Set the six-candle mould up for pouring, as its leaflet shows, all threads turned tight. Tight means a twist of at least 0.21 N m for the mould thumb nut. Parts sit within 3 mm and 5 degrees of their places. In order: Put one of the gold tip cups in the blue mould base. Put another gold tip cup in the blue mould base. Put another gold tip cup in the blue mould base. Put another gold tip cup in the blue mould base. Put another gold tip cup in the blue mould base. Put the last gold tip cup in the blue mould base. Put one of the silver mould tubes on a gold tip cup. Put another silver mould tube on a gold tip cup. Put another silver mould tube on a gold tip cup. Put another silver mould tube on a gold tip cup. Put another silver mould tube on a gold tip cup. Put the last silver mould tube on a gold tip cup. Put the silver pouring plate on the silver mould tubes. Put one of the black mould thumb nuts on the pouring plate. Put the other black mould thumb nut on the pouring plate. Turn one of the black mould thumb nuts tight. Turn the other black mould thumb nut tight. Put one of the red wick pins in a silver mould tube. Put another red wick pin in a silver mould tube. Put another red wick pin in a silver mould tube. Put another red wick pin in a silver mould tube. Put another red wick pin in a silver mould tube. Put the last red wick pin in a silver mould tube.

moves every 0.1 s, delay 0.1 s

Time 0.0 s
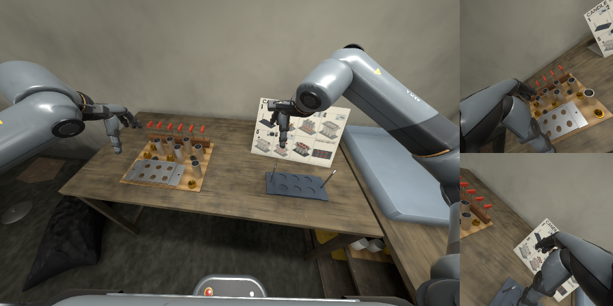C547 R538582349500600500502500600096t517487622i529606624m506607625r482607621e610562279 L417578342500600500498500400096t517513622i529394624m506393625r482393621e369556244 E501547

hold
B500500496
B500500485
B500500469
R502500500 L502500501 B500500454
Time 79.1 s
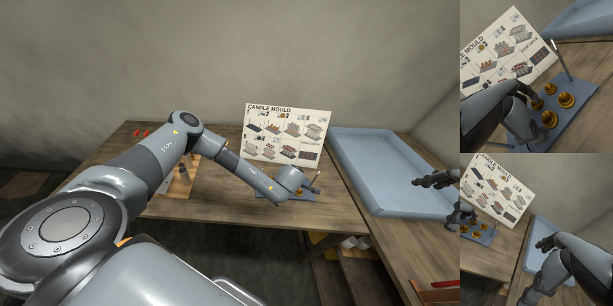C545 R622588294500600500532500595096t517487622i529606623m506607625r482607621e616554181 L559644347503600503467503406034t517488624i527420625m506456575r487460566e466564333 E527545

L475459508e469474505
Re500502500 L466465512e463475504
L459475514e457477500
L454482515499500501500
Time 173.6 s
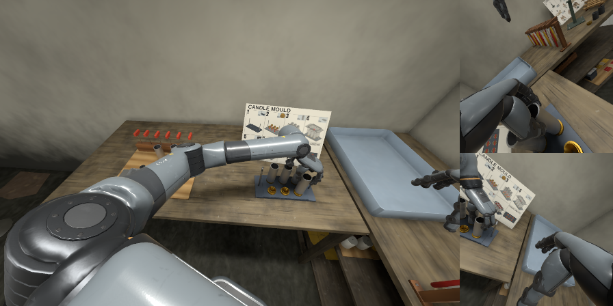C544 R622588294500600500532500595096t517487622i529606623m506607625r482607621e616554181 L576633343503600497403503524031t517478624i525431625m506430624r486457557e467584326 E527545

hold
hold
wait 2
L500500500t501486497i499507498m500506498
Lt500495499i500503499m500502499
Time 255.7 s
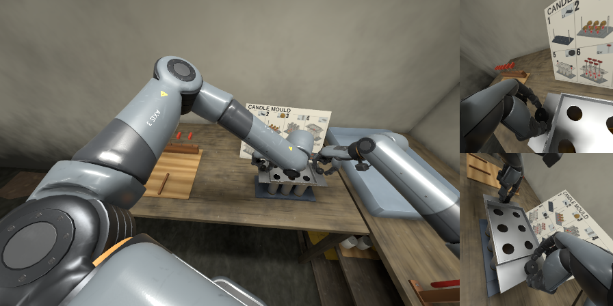C544 R591622350500600500440500580015t517525623i525568625m506544575r487540566e610580243 L532622354500600500575500434014t516475623i525433625m506456575r487459567e470533332 E527545

R499501499500502500500t500502499i500497499 L500501500500502500500t501496499i499506498m500500499r500500499
R501501499500520499500t501508498i500493497m500500498r500500498 L499501500500520500500t502491498i499511497m500500497r500500497e490490500
R502501499500536499500t501513497i499488496m500500497r500500497 L498501501500536500500t503487496i499516495
R501501499500545499500t502513497i499487496 L499500501500544499500t502486497i499514496m500500497r500500497
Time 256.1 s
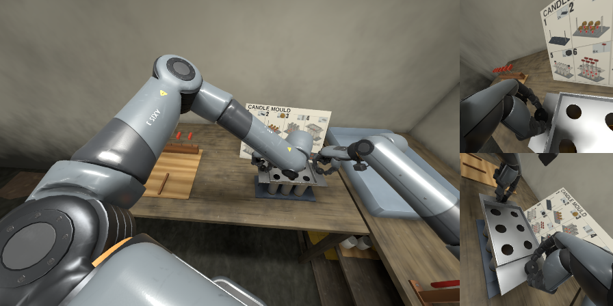C545 R591623350500600500452500588012t516526623i525566624m506544574r487540565e610580242 L532622354499600500564500423012t516474623i525435625m506456573r487459565e470532332 E527545

R501500499500547499500m500500497r500500497 L499500501499546499500m500500497r500500497
R500500499501548499500m500500497r500500497 L500501501499548499500t501486497m500500497r500500497e461491500
R500500499501549499500m500500497 L500501500500549499500i499514496m500500497r500500497
R500500499501548499500m500500497r500500497 L500500500500549499500m500500497r500500497e461495496
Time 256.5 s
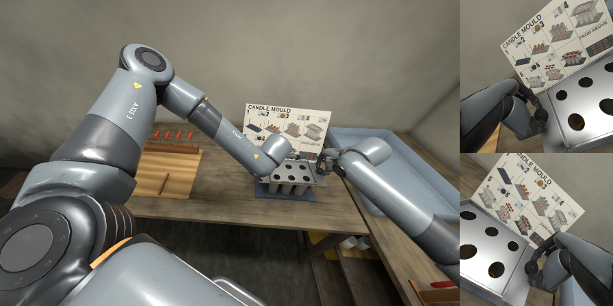C545 R591623349500600499521501598011t515527623i525565624m506544570r487540562e609585238 L532623355500600500499500400012t516474623i525435625m506456570r487459562e455528332 E527545

R500500499501548499500 L501501500499548499500
R499500499500548499500t504512497m500500497r500501497 L501501500499547499500i499515495m500500497r500499497
R499500499500545499500 L500501500500543499500e479495494
R499499499500528499500t504513497m500500497r500501498 L500500500500526499500t503488497m500500497
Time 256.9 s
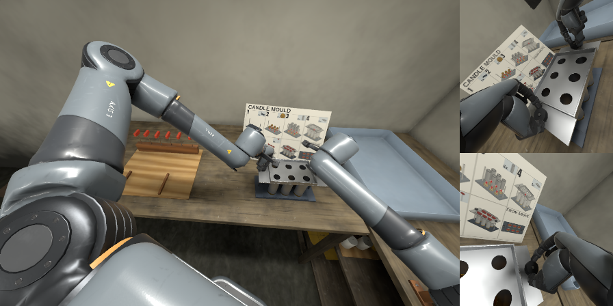C545 R591623349499600500581500559011t515527623i525565624m506544567r487541558e601591246 L533623355500600500434500425011t515473623i525435625m506456566r487459558e440527331 E527545

Lm500499498r500499499
hold
Rm500501498r500502499 Lt502489497i499512496m500499499r500499499
Rt503510498i499491498m500501499r500501499 Lt502491498i499510497
R500499500500499500500t501503499i500497499m500500501r500500501 L500500499500499500500t501497499i500503499
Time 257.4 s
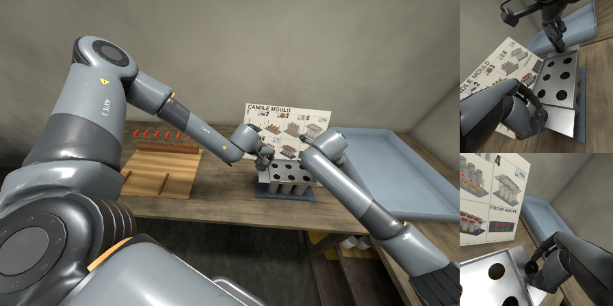C545 R590623348500600500589500545011t515527623i525565624m506544564r487542557e596592251 L532622356500600500423500436012t516473623i525435625m506455564r486458557e438525329 E527545

R501499500500494500500t500499500i500501500m500499501r500499501 L500499499500495500500t500501500i500499500m500501501r500501501
R501499501500477500500t500499500i500501500 L500499499500478500500t500501500i500499500
R501499501499459500500t500499500i500502500 L499499499500461501500t500502500i500499500
R502499501499449501500t500499500e527488470 L499499499500451501500t500503500i500499500e530502506
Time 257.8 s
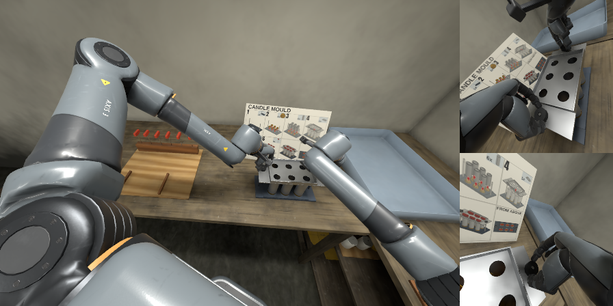C545 R591623349500600500581500559014t515524623i525566625m506544565r487542557e599592248 L533622355500600500434500425014t516475623i525433625m506456564r487458557e439526330 E527545

R502500501500446502500 L500500499500447501500t500503500i500498500
R501500501500445502500 L500499499501446501500t500502500e544504504
R499500501500445501500t501499500i500501500m500500504r500499503 L499500498501445502500m500500503r500501502
R499499502500447502500i500501500m500500505r500499504 L500499499501447502500t501500500m500500506r500501505e544508499
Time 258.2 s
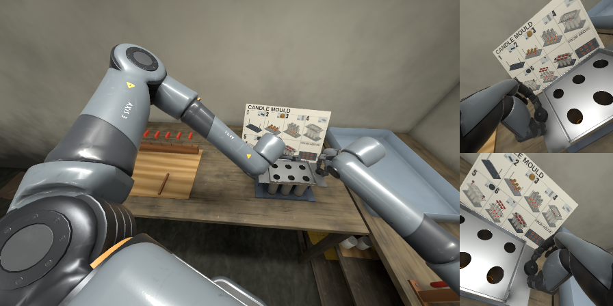C544 R591623349501600499515501599016t515524623i525568625m506544565r487542557e609586238 L532623355501600499505499400018t516477623i526431625m506456564r487458557e453528333 E527545

R499499502500450502500i500501500 L500500498501451501500m500500506r500501505
R498498501501467502500m500500502 L501499498501467501500m500500506r500501506
R498498500501487501500 L500499499500487501500m500500505r500500505
R498498500500497501500m500500503r500500503
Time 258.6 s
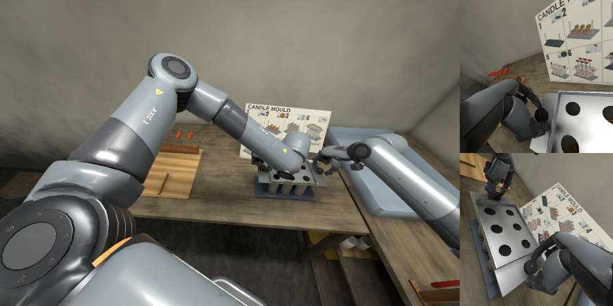C545 R591623350501600500450500587017t516523623i526569625m506544569r487541561e610579241 L532622353500600500566500425018t516477623i526430625m506456571r487460563e468532332 E527545

Rm500500504r500499504
R500500500t501499500m500500504r500500504 Lm500500501r500500501
R501501500m500500503r500500503
Ri500501500
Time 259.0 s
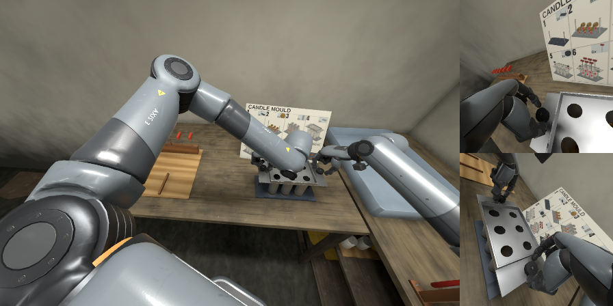C545 R591622350500600500448500585017t516523623i526569625m506544573r487540565e611579242 L532622353500600500568500427018t516477623i526430625m506456574r487459566e469532332 E527545

L500500500
R500500500
R500501500
hold
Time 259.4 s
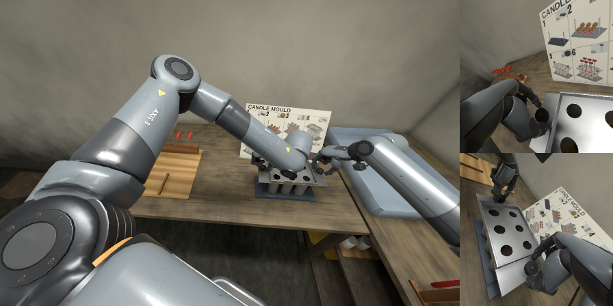C545 R591622350500600500448500585018t517522623i526570625m506544575r487540566e611579242 L532622354500600500568500427018t516477623i526430625m506456575r487460567e469532332 E527545

hold
hold
R499499500500490500500t500503500i500497500 L500500500500490500500t500496501i499506500
R499500500500482500500t500504500i500496500 L500501500500482500500e513503498
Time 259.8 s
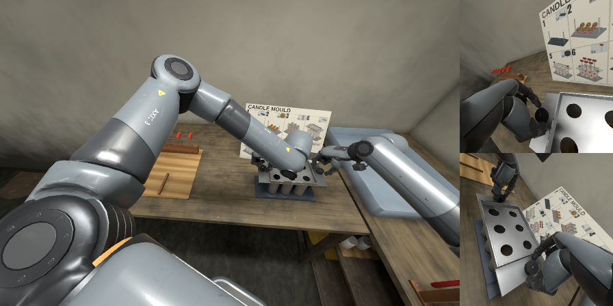C545 R591623350500600500448500585018t517522623i526570625m506544575r487540566e610579241 L532622354500600500568500427018t516477623i526430625m506456575r487460567e469532332 E527545

L501502500t500496500i499507499
R500501500500502500500t500503500i500496500 L501501500500502500500t501498499i500503499
R501501499500522499500t500501500i500499500 L499501501500522500500t502493499i500508498m500500499r500500499
R501501498500539499500t501506499i500494498m500500499r500500499 L499500501500539500500t502488497i499513496m500500497r500500497
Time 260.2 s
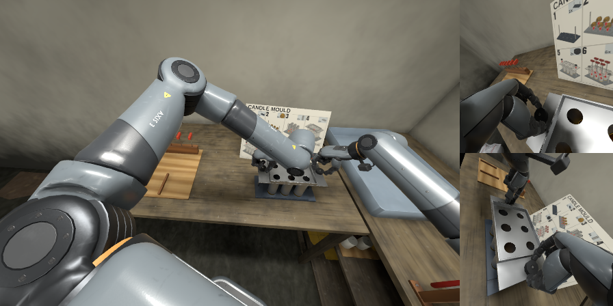C545 R590623350500600500437500578014t517525623i525567625m506544575r487540566e609578244 L532623353500600500577500436014t516475624i525434625m506456575r487460567e471533331 E527545

R500500498500547499500t501511498i499489497m500500497r500500497e501516482 L499500501500547500500t502484496i499515495
R500500499501549499500t501512497i499487496 L499500501499550499500m500500497r500500497e463487500
R501500499501551499500t501512497i499486496m500500497r500500497 L500500501499551499500t501485496m500500497r500500497
R500500499501553499500m500500497r500500497 L500500501500552499500m500500497r500500497
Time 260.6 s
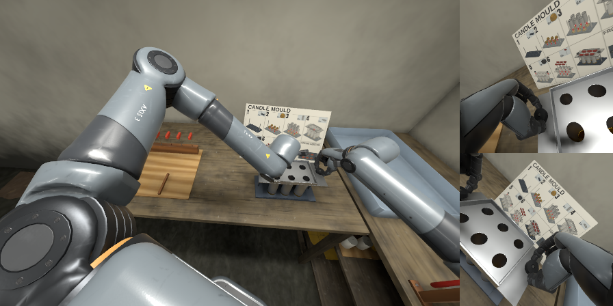C544 R591623349500600499498501600011t516527623i525566624m506544572r487540564e610584237 L532623355500600500521500402011t517474623i525436625m506456572r487460564e459529332 E527545

R500499499501553499500m500500497 L500500501500553499500i499515495m500500497r500500497e457497496
R500499499501552499500t503513497m500500497r500500497 L500500501499551499500
R500499499500552499500 L500500500499543499500m500500497r500500497
R499499499500551498500m500500497r500500497 L500500500500533499500e485495495
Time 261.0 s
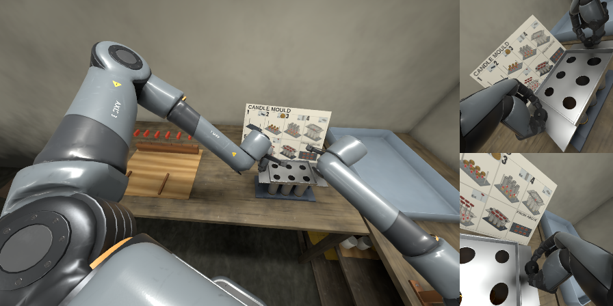C545 R591623349499600500569501572011t515527623i525565624m506544569r487541561e602591245 L533623355499600500447500415011t516473623i525436625m506456568r487460560e442527331 E527545

R499499499500532498500 L500500501500518499500
R500499499500512499500 Lt503486497m500500497r500499498
Rt505513497m500500497r500501498 L499499500
hold
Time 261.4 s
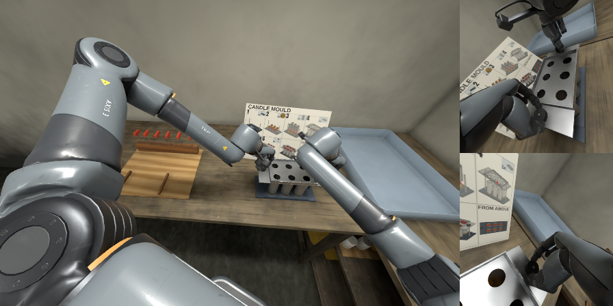C545 R591623348500600500595500530011t515527623i525565624m506544566r487540558e593593254 L533623356500600500423500436011t516473623i525436625m506456566r487459558e438526330 E527545

Rt503511497i499490497r500501499 Lt502489497i499512496m500499499r500499500
R500498500500498500500t501504499i500496499m500500501r500500501 L500499500500499500500t501496499i500505499m500500501
R501498500500495500500t499500500i500501500m500500502r500499501 L500499500500497500500t500501500i500499500r500500501
R501498501500481500500t499499500i500501500 L499499500500491500500t500501500r500501500
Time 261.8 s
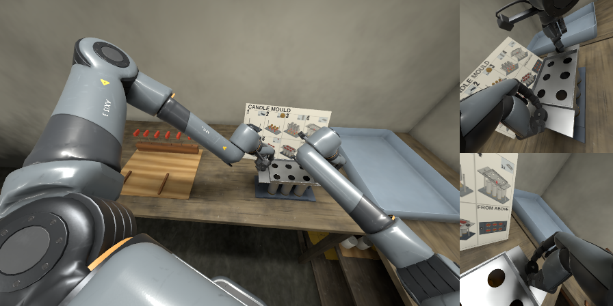C545 R590623348500600500595500531012t516526623i525565625m506544564r487542557e593593254 L533623356500600500424500435012t516474623i525435625m506455564r487458557e438526330 E527545

R501498501499465500500t499499500i500502500 L499498500500483500500t500502500i500498500r500501500
R502500500499456501500t500499500i500503500e528492471 L500499499500470501500t500502500i500498500
R502500500500453501500t500499500 L500500498500459501500t500503500i500498500
R502501501500452501500 L500500498500454501500t500503500e533501505
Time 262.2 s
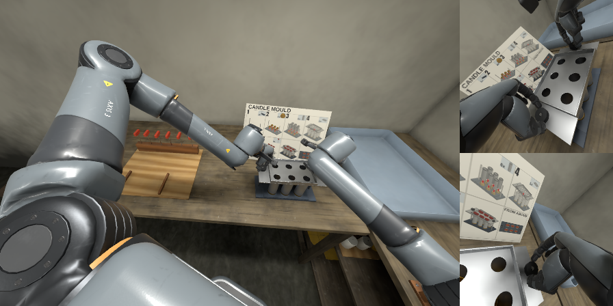C545 R591622349501600499572500569016t515523623i525567625m506544566r487541558e601591246 L532622356500600500444500417016t516476623i525432625m506456565r487459557e441527331 E527545

R500501502499452502500m500500502r500500502 L499500498501452501500t500501500i500498500m500500502r500500502
R499501501499452502500t501499500i500501500m500500505r500500505 L499500499501452501500t501500500m500501505r500501505e541503502
R499500501500452502500m500500506r500499506 L500500499500453501500m500500506r500501505
R499499501500452502500i500501500m500500506r500500506 L501499498500452501500m500500506r500501506
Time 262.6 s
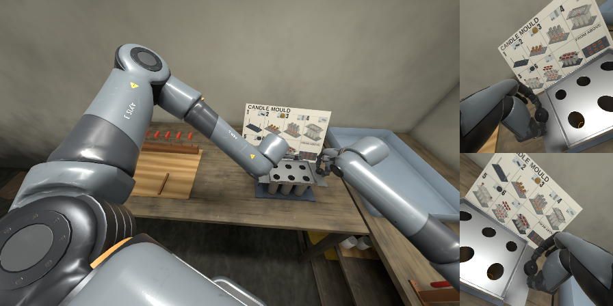C545 R591623349501600499508501600017t515523623i525569625m506544568r487540560e609585238 L532622355501600500512500401018t516478623i526430625m506456567r487459559e455528332 E527545

R499499501500454502500t501500500m500500504 L500500497500454502500m500500505r500500505e536510498
R498499501501470502500 L500501498500470502500
R498499501501488501500r500500501 Lm500500502
Rm500500501r500500501 Lr500500501
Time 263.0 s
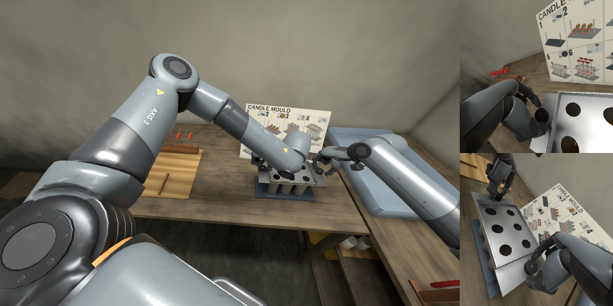C545 R591623350500600500449500586018t516523623i526570625m506544574r487540565e610579241 L532623354500600500567500426018t516478623i526430625m506457573r487460566e468532332 E527545

hold
Rm500500501 Lm500500501
hold
R500500500
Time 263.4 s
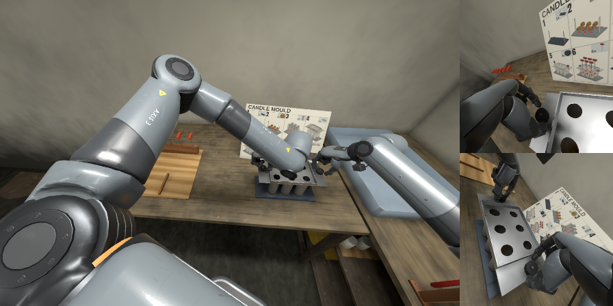C544 R591623350501600500447500585018t517523623i526570625m506544574r487540566e610579242 L532623354500600500568500427018t516478623i526430625m506456574r487460566e469532332 E527545

L501500500
hold
L500500500
hold
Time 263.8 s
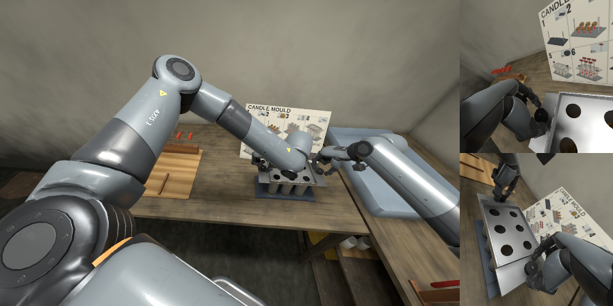C545 R591623350500600500447500585018t517523623i526570625m506544575r487540566e610579241 L532623354500600500568500426018t516478623i526430625m506457575r487460566e469533332 E527545

hold
R500501500500491501500t500505500i500496500 L500500500501490500500t500495500i499506500
R499501500500483501500 L500501499501482500500
Li499507499
R500501500499502500500t500501500i500499500 L500501501500502500500t501499500i500503499
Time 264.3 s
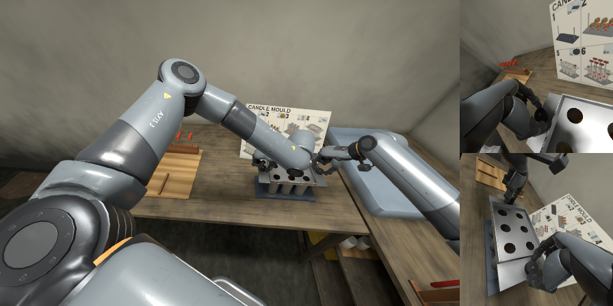C545 R590623350500600500436499576014t517525624i525567625m506544575r487540566e609579244 L532623354500600500578500438014t516475624i525433626m506457575r487460566e471534332 E527545

R501501500499522499500t501507498i500494498m500500498r500500499 L499501501499522500500t502494499i499508498m500500499r500500499
R501502499500539499500t501512497i499489497m500500497r500500497 L499501501499539499500t503488497i499512496m500500497r500500497e475488502
R500501498501547499500t501513496i499487496e501517481 L499501501500547499500t502485496i499515495
R500501498501549499500t502513497m500500497r500500497 L499500501500550499500m500500497r500500497
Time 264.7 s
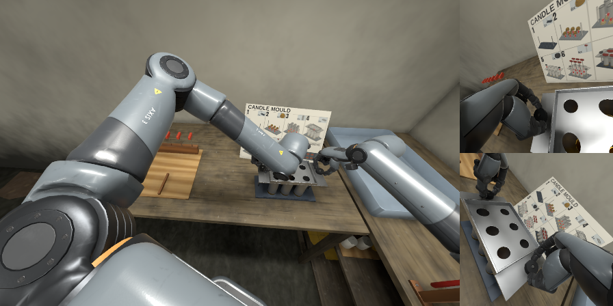C545 R591623350500600499470501596011t516528623i525566624m506544573r487540565e611580240 L532623354500600500548500412012t517475623i525436625m506456573r487460565e466532332 E527545

R500501499501551499500i499487496m500500497r500500497 L500500502500551500500t501485497m500500497r500500497e458492500
R500500499501553499500m500500497 L500500502500552499500m500500497r500500497
R500500499501553499500t504512497m500500497r500500497 L500500502499552499500m500500497r500500497e458495495
R500500499500552498500m500500497r500500497 L500500502499551499500
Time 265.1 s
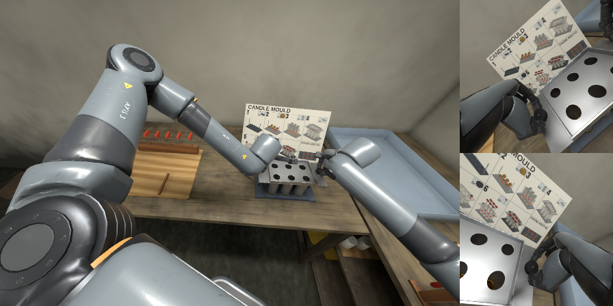C544 R591623349499600500546501589011t515528623i525565624m506544569r487540561e607588239 L532623355500600500473500404011t516474624i525436625m506456570r487460561e449528332 E527545

R499500499500553498500 L500500501500543499500t502485496m500500497r500499497
R499500499500550498500t504513497m500500497r500501498 L500500502500532499500e486496496
R499499500500533499500 L500500502500519499500
R500499500499512499500 Lt502486496m500500497r500499499
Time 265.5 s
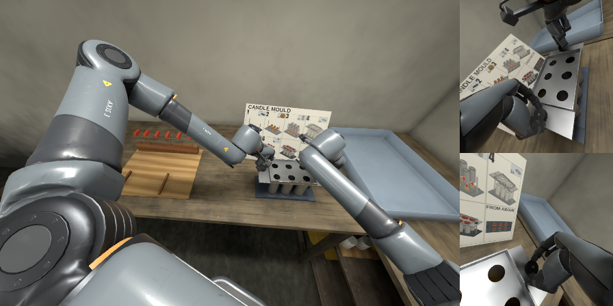C545 R591623348500600500594500535011t515527623i525565624m506544566r487541558e595593252 L533623356500600500424500434011t516474624i525436625m506456567r487459558e439527330 E527545

Ri499489497m500501498r500501499
Rt504511498i499491498
Rt503509498i499493498r500501499 Lt501489497i499511497m500499499r500499499
R500499501500499500500t501503499i500497499m500500501r500499500 L499499501500498500500t501496499i500504499m500500501
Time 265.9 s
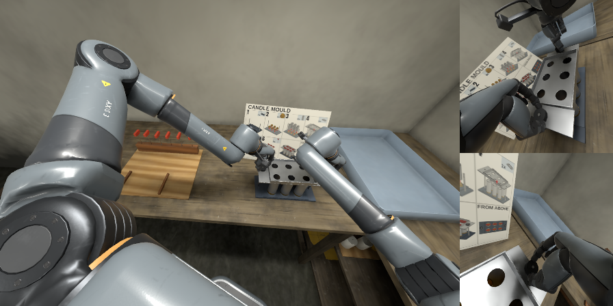C544 R591623348500600500595500531012t515527623i525565624m506545564r487542557e592593255 L533623356500600500423500436011t516474623i525436625m506456564r487458557e438526330 E527545

R500499501500496500500t500499500i500500499m500499501r500499501 L499499501500496500500t500501500i500499500r500501500
R501499501500482500500t500499500i500501500 L499499501500491500500t500501500i500499500r500501501
R501499501500465501500t500499500i500502500e525496475 L499498500500483500500t500501500i500498500
R502500501500456501500i500502500 L500499498500470501500t500502500i500498500e515499503
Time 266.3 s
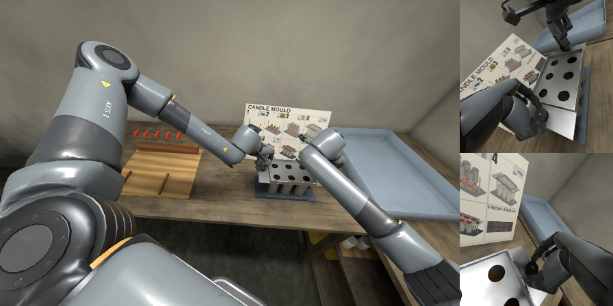C545 R591623349500600499587500549015t515524623i525566624m506544565r487541558e595593252 L532623356500600500430500428014t516476623i525434625m506456565r487459557e438527330 E527545

R502500500500453501500 L500500498500459501500t500503500i500498500
R502501500500452501500 L500500498500454501500t500503500e533502505
R501500502500451502500t500500499m500500501 L500500498500452501500t500501500m500500501r500500501
R500500501499452502500t501499500m500500504r500499503 L500500498501452501500i500499500m500500505r500501505e541504503
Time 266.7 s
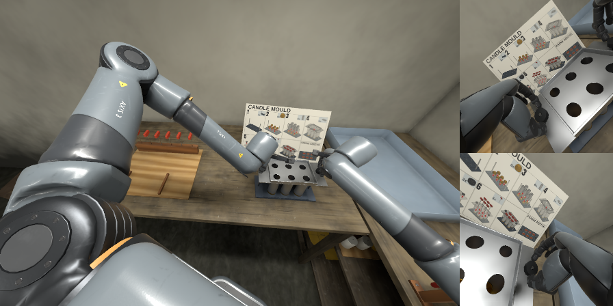C544 R591623349501600499534500594016t515524623i525568624m506544565r487541558e606589240 L532622355500600499485500401018t516478623i525431625m506456565r487458558e447528332 E527545

R500499501500453501500 L500500498501452501500m500500506r500501505
R499500501500452502500r500500502 L500500498500453501500i500499500m500500506r500501506e539508499
R499500501500454502500 L500500498500455501500m500500505r500500505
R498498501501470502500 L501500498500471501500m500500504
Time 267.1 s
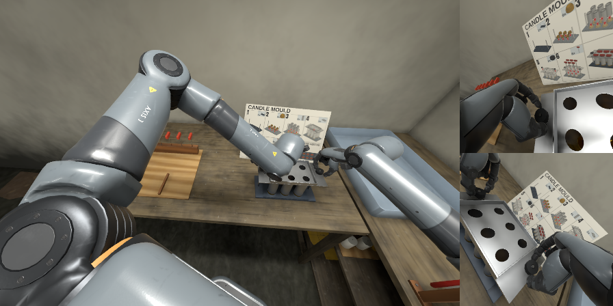C544 R591623350501600499464501593017t516523623i525568624m506544568r487541561e611582239 L532623354501600500554499416018t516478623i526430625m506457571r487460564e463531332 E527545

L501500498500489501500t501499500r500500502
R499499500 L500499499
Ri500501500m500500502r500499503
Ri500501501m500500504r500499504 L500500500
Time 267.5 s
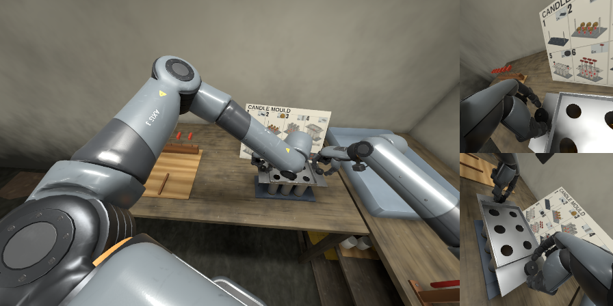C545 R591623350500600500448500585017t516523623i525568624m506544568r487541561e610580241 L532623354500600500568500427018t517478623i526430625m506457575r487460566e469533332 E527545

Ri500502501m500500505r500499505
Rt501500501m500500504
R500501500
Rt501500500
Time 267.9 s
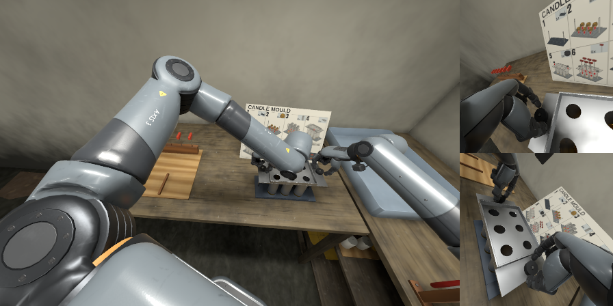C545 R591623350500600500448500585018t516523624i526570625m506544574r487540566e610580241 L532623354500600500568500427018t517478623i526430625m506457575r487460566e469533332 E527545

Rm500500501r500500501
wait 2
R500500500500490500500t500504500i500495500 L500500500500490500500t500495500i500506500
R499500499500482500500 L500501499500482500500
R499500500t500504500i500494500 Li500506500
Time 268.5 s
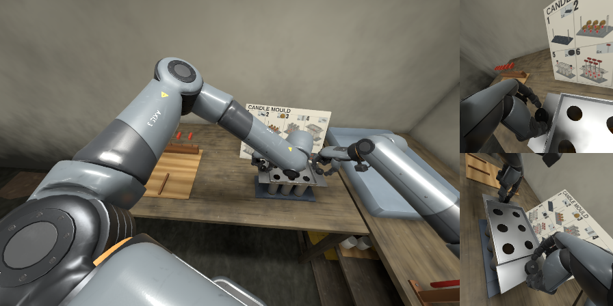C544 R591623350500600500440500580015t517524623i525568625m506544575r487540567e610579243 L532623354500600500575500434015t517476624i525433625m506457575r487460566e470534332 E527545

R500501500499502500500t500502500i500497499 L500501501500502500500t501498500i500503499
R501501500499522499500t500507498i499492497m500500498r500501498 L499501501500522500500t501493498i499509497m500500499r500500499e488493501
R502501499500540499500t501513497i499487496m500500497r500500497 L499501501500539500500t502487497i499513496m500500497r500500497
R501501498501548499500t502514497i499486496 L499501501500548500500t502485496i499514495e469485501
